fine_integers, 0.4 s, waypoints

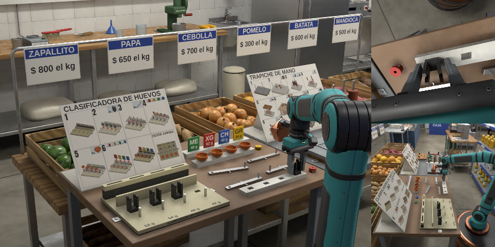R 473 -209 37, 0 0 -100, -13 99 0, 46. Camera -842 872 767, 85 -42 -32, -44 -90 0
47298,-20902,3665,-2091,31298,17,4557

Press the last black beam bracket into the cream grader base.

47365,-20955,3850,-2091,31308,25,1857
